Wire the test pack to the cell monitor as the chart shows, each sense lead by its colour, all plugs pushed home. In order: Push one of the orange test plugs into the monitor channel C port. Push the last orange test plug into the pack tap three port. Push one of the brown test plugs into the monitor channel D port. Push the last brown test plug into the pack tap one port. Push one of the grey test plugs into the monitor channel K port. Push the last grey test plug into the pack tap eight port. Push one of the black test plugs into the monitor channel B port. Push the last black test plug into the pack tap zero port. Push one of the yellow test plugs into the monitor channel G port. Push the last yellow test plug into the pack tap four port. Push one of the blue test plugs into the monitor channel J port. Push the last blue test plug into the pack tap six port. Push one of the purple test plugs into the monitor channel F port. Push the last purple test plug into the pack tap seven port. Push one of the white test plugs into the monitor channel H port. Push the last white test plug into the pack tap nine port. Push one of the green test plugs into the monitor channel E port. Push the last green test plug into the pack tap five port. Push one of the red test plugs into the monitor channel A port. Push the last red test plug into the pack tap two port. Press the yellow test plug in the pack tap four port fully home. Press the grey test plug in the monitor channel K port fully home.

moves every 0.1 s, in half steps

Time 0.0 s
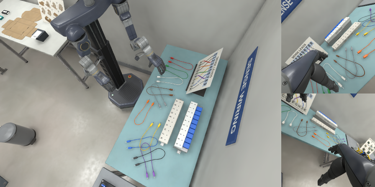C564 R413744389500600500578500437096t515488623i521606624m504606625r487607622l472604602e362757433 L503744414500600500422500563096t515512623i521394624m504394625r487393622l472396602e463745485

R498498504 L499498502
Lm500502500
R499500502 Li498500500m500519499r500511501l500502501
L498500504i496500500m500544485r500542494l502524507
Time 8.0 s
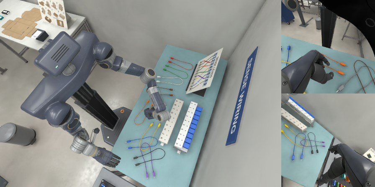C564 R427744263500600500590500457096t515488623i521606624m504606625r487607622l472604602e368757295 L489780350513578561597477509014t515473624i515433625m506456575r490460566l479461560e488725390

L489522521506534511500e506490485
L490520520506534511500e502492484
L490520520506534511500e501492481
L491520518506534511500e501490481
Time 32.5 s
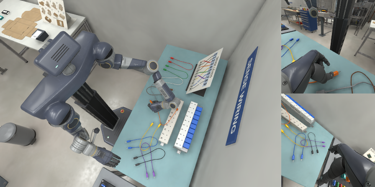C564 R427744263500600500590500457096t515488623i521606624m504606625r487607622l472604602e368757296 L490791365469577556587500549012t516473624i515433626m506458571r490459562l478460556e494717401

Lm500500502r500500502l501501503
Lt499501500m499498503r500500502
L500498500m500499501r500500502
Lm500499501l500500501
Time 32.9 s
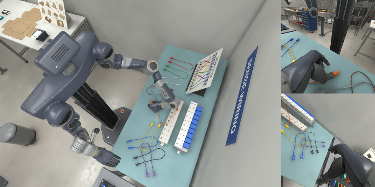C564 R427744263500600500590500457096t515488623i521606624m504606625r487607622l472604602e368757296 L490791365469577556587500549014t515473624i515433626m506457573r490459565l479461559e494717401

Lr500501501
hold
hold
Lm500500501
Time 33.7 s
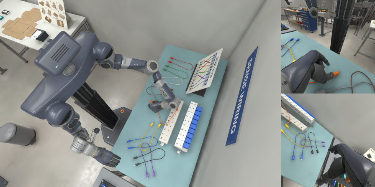C564 R427744263500600500590500457096t515488623i521606624m504606625r487607622l472604602e368757296 L491791365469577556587500549014t515474624i515433625m507457574r490460566l478461560e494717401

L497500501
hold
hold
hold
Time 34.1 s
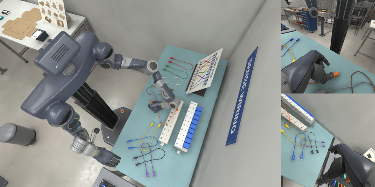C564 R427744263500600500590500457096t515488623i521606624m504606625r487607622l472604602e368757296 L490791365469577556587500549014t515474624i515433625m507457574r490460566l478461560e494717401

L497498501
hold
hold
L502488501494498498500
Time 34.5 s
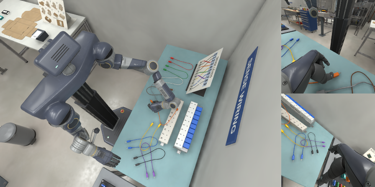C564 R427744263500600500590500457096t515488623i521606624m504606625r487607622l472604602e368757296 L490791365469577556587500549014t515474624i515433625m507457574r490460566l478461560e494717401

L506478500487498495500e508482529
L516472498480494490500e509476541
L526472495476492486500
L528484496474492485500
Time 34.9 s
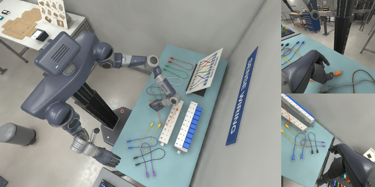C564 R427744263500600500590500457096t515488623i521606624m504606625r487607622l472604602e367757295 L494786364473586544585501552014t515474624i515433625m507457574r490460566l478461560e495712410

L521502502475492483500
L507520509480492485500
L497528514487496490500
L494518508493498495500
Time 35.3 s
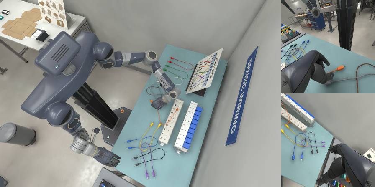C564 R427744263500600500590500457096t515488623i521606624m504606625r487607622l472604602e367757295 L497789364479593530583500556014t515474624i515433625m507457574r490460566l478461560e492714420

hold
hold
L491502511
L482508523e493498523
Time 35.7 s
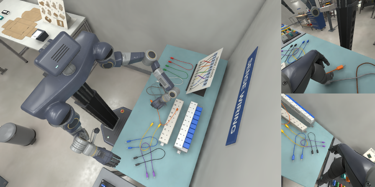C564 R428744263500600500590500457096t515488623i521606624m504606625r487607622l472604602e367757295 L497790365480594528582500557014t515474624i515433625m507457574r490460566l478461560e492714421

L476514531
L476518531501502498500
L483528521
L491536511
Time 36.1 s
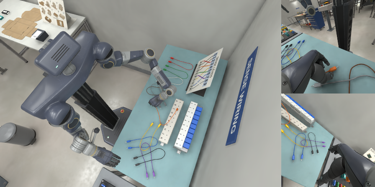C564 R427744264500600500590500457096t515488623i521606624m504606625r487607622l472604602e367757295 L492795371481594528583500556014t515474624i515433625m507457574r490460566l478461560e489716426

L496530505
L498516499
L498506499
hold
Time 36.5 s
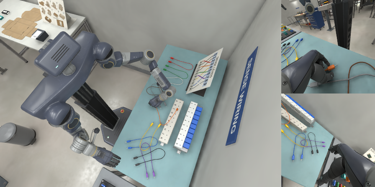C564 R427744263500600500590500457096t515488623i521606624m504606625r487607622l472604602e367757295 L492799372481594529583500556014t515474624i515433625m507457574r490460566l478461560e488718425

Lt500496500i500504500
Li500505500
Lt500495500
Lt500496500i501506500
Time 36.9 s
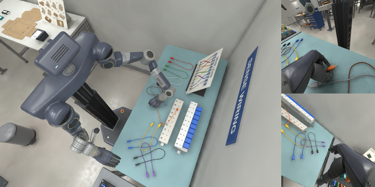C564 R427744263500600500590500457096t515488623i521606624m504606625r487607622l472604602e367757295 L492799371481594528583500556009t515470624i515435626m507457574r490460566l478461560e488718425

Lt500496500i501506500
Lt500496500i501507500
Lt499496500i500507499
Lt500496500i501508499
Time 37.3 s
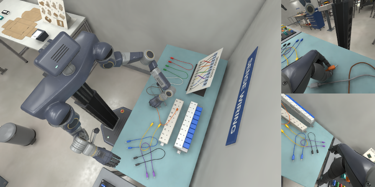C564 R427744263500600500590500457096t515488623i521606624m504606625r487607622l472604602e367757295 L492799371481594528583500556003t515466624i516440626m507457574r490460566l478461560e488718425

Lt500496499i501507498
L501504503t501488495i502515494m500500497r500499498l501499498
Lt502480492i504522490r500500497
Lt502478491i504523490m500500497r500500497l501500497
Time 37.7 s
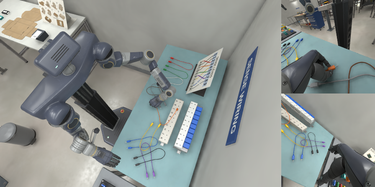C564 R427744263500600500590500457096t515488623i521606624m504606625r487607622l472604602e367757294 L492799372481594528583500556000t515465624i516443626m507457572r490460564l479461558e488718425

Lm500500497r500500497l501500497
Lt502479492m500500497r500500497
Lm500500497r500500497l500500498
Lm500500497r500500497l500500498
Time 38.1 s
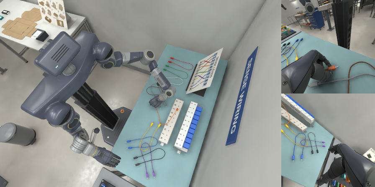C564 R427744263500600500590500457096t515488623i521606624m504606625r487607622l472604602e367757294 L492799372481594529583500556000t516464624i519443626m507457569r490460561l479461555e488718425

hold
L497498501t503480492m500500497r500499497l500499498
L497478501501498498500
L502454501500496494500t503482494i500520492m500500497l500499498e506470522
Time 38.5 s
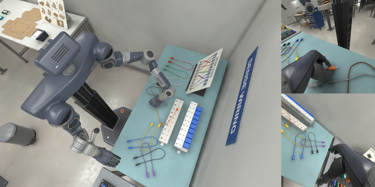C564 R428744263500600500590500457096t515488623i521606624m504606625r487607622l472604602e367757294 L492798372481594529582499557000t515464624i519443626m507457565r490459557l478460552e488718426

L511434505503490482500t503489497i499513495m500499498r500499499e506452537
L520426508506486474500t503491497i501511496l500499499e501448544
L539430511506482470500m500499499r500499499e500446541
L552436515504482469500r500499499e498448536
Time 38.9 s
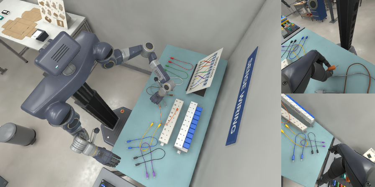C564 R427744264500600500590500457096t515488623i521606624m504606625r487607622l472604602e367757294 L498783373495595531575483564002t517466624i516443626m507455563r490458556l478459551e489706435

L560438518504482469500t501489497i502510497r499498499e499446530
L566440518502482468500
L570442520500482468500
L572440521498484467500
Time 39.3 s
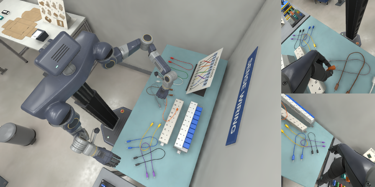C564 R428744263500600500590500457096t515488623i521606624m504606625r487607622l472604602e367757295 L514770377514594532559466573002t516466624i517442626m507455563r489457556l478458551e488696442

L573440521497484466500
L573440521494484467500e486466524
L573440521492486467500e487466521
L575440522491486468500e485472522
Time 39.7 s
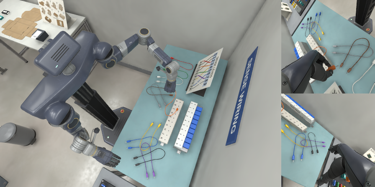C564 R427744264500600500590500457096t515488623i521606624m504606625r487607622l472604602e368757295 L529758381530590531543458580002t516465624i517442626m507455563r489457556l478458551e485688447

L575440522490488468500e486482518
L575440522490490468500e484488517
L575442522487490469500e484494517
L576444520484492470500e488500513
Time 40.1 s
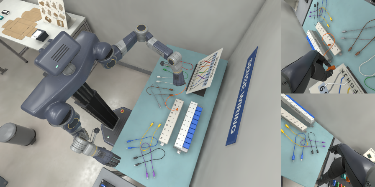C564 R427744264500600500590500457096t515488623i521606624m504606625r487607622l472604602e367757295 L547745385548583528525457587002t516465624i517442626m507455563r489457556l478458551e482685451

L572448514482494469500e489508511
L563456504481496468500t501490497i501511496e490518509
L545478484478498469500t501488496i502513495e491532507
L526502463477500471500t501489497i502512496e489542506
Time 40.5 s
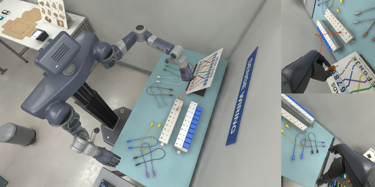C564 R428744264500600500590500457096t515488623i521606624m504606625r487607622l472604602e368757295 L564735386567572517511468594002t516465624i516443626m507455563r489457556l478458551e479689454

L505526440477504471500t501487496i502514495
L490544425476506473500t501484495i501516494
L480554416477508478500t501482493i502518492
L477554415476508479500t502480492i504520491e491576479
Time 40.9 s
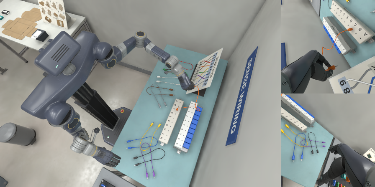C564 R427744264500600500590500457096t515488623i521606624m504606625r487607622l472604602e367757295 L564743370580560503510483598001t516465624i516443626m507455562r489457556l478458551e477703452

L475550412476510479500t502482494i503518493e492574473
L474544410477514482500t502485495i501516494
L478532407476518484500t503488496i499514495
L480520407476520486500t502491497i501511496e536486469
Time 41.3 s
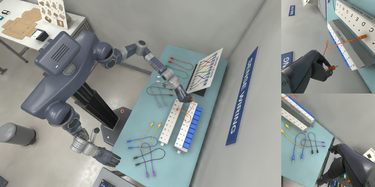C564 R427744264500600500590500457096t515488623i521606624m504606625r487607622l472604602e367757295 L560752350586548484518499598001t516465624i516442626m507455562r489457556l478458551e477716446

L487510426479516487500t502490497i502512496e569406468
L494502450484512491500t502487496i502514495e576384462
L494496456486514492500t502484495i503516494e555418456
L496508457485516494500t502487496i502513496e540458449
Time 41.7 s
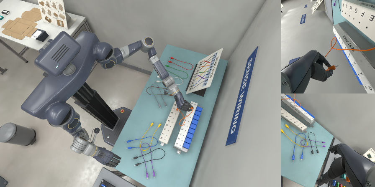C564 R428744263500600500590500457096t515488623i521606624m504606625r487607622l472604602e367757295 L558753336587539469529510595001t516465624i516443626m507455562r489457556l478458551e490699438

L502536464483520493500t501490497i501510497e537484435
L504558474483524493500i501511496e528516432
L502558484489518495500e512536451
L500546494e500540474
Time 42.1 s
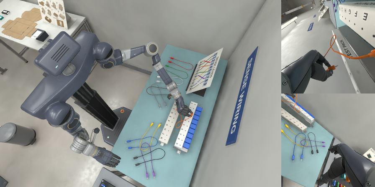C564 R428744263500600500590500457096t515488623i521606624m504606625r487607622l472604602e368757295 L559764329582531453544519588002t516465624i516442626m507455562r489457556l478458551e495700425

L500522500e497524490
Le499508497
hold
L497498501
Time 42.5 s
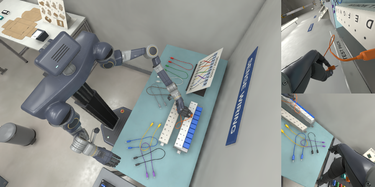C564 R427744264500600500590500457096t515488623i521606624m504606625r487607622l472604602e367757295 L559767329582531452544519588002t516465624i516442626m507455562r489457556l478458551e495703424

hold
hold
hold
hold
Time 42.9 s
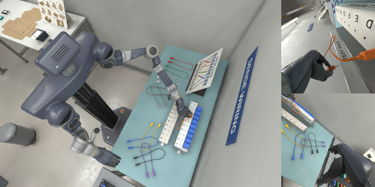C564 R428744263500600500590500457096t515488623i521606624m504606625r487607622l472604602e367757295 L559767329582531452544519588002t516465624i516442626m507455562r489457556l478458551e495703424

hold
L497500501508500497500
L498502499518500492500
L496500498521500491500
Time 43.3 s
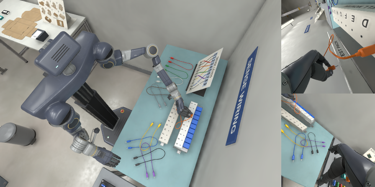C564 R427744263500600500590500457096t515488623i521606624m504606625r487607622l472604602e367757295 L559767329583532455544510589002t516465624i516442626m507455562r489457556l478458551e495702425

L494500500521500491500
L496502500
L497504501
L497506501
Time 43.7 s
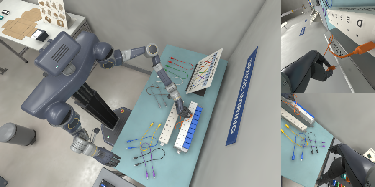C564 R427744263500600500590500457096t515488623i521606624m504606625r487607622l472604602e367757295 L559768329584533458544502590002t516465624i516442626m507455562r489457556l478458551e495701425

L497506501
L499508502
L499508502
hold
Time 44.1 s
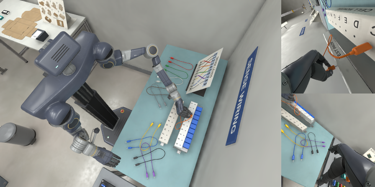C564 R427744263500600500590500457096t515488623i521606624m504606625r487607622l472604602e367757295 L559769329584532457544502590002t516465624i516442626m507455562r489457556l478458551e495702425

Lt500489496i502512496
Lt501487495i503514495
Lt501484495i503516494
L499502502t502479492i504522491
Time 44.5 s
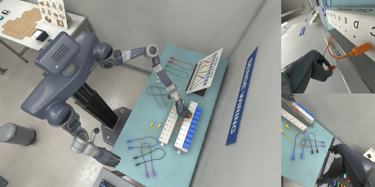C564 R427744263500600500590500457096t515488623i521606624m504606625r487607622l472604602e367757295 L559770329584532457544502590001t515465624i517442626m507455562r489457556l478458551e495702424

L502510505t504469485i506532483m500500501r500500501
L505520509t505465481i508536479
L506530511t505465481i508537478
L506536511t505466482i508538478r500500499
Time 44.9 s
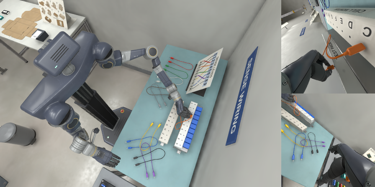C564 R427744263500600500590500457096t515488623i521606624m504606625r487607622l472604602e367757295 L559772330584532456545503589000t512461622i516441626m507455563r490457556l478458551e495704423

L504532512m500500499
L506522511506498502500
L506514511509498510500t511469484
L507512509513498521500t509469484i509541477e513466488
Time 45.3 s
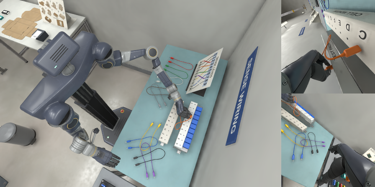C564 R427744263500600500590500457096t515488623i521606624m504606625r487607622l472604602e367757295 L559774330583534457545503589000t511460622i515439626m507455562r490457556l478459551e496704422

L508512507516500524500e517462481
L508512507515498526500e516460476
L508510507515498526500e517458470
L508510507514498523500e513456469
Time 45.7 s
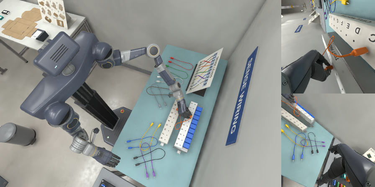C564 R427744263500600500590500457096t515488623i521606624m504606625r487607622l472604602e367757294 L560774330574554461545503589000t511460622i515439627m507455562r490457556l478459551e499694418

L507512509511498515500e510478476
Le502492490
hold
hold
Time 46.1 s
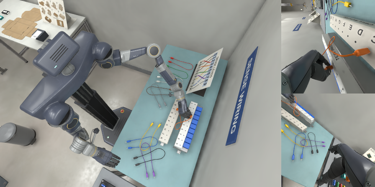C564 R427744263500600500590500457096t515488623i521606624m504606625r487607622l472604602e368756296 L560774330572558462544503590000t511460622i515439627m507455562r490457556l478459551e500691416

L501506503502500501500t506477489i507533484
L496500498500500500500t502492497i502512496
L496498498t500501500i500499500
Lt500501500i500497500
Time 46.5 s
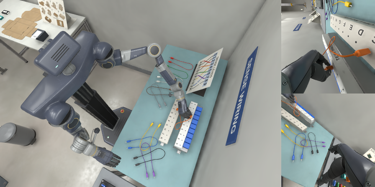C564 R428744264500600500590500457096t515488623i521606624m504606625r487607622l472604602e368757295 L560774330572558462544503590001t511462622i515437627m507455562r490457556l478459551e499691416

Lt500502500i500497500
Lt500503500i499496500
Lt502511501i499494499m500501505r500502504l500501504
L498498499t503510502i500497499m500501504r500501503l500501503
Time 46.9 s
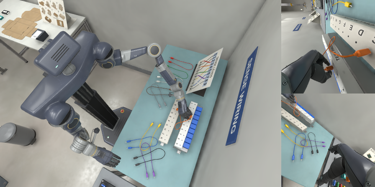C564 R427744263500600500590500457096t515488623i521606624m504606625r487607622l472604602e368757296 L559774330572558462544503590010t512469623i515432626m507456565r490458558l478459553e500691416

Lm500501507r500502506l501502505
Lt502502501i500501500r500501504l501500503
L492490503r500500504l500500503
L484472507t501500500m500500502r500500502l500500503
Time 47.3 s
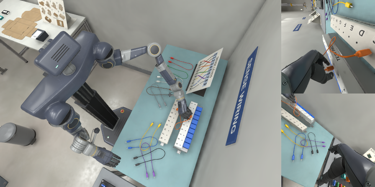C564 R428744263500600500590500457096t515488623i521606624m504606625r487607622l472604602e368757296 L559772330572558462544503590014t515473624i515432626m507457570r490459563l478460557e499690417

L478452512498498504500m499500502r500500502l500500502
L469438518497496514500m499500502r500500502
L468434519493492523500m500500502r500500502l501500501
L473444519490490529500m500500502e492442514
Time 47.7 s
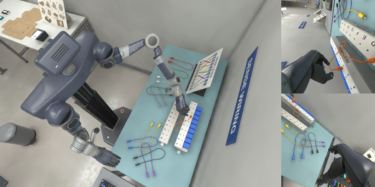C564 R427744264500600500590500457096t515488623i521606624m504606625r487607622l472604602e368757296 L553759334566565463539511591014t515473624i515432626m506457573r490459566l479460559e498678423

L476456516489488532500m500499502r500501501e490456513
L477462514489484532500l500501500e491464511
L479466515488482530500e487474521
L481470516486482529500e485482526
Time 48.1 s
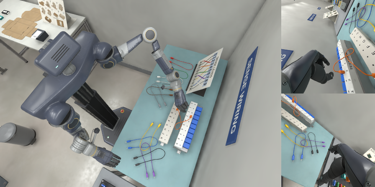C564 R428744263500600500590500457096t515488623i521606624m504606625r487607622l472604602e367757295 L548752337554576464523527593014t515473624i515432626m506457574r490460566l478461559e495670428

L480476518486480529500e488492525
L482478517485478526500e488496525
L483482515484476524500
L483484515485476522500
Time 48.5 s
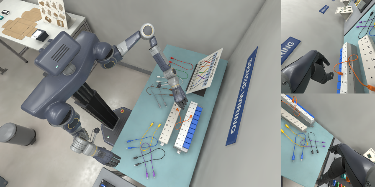C564 R427744264500600500590500457096t515488623i521606624m504606625r487607622l472604602e367757295 L545748340545582464504539592014t515473624i515432626m506457574r490460566l478461559e492669435

L483488515485476522500
L484490513485474522500
L485492511483474521500
L487492512483474519500
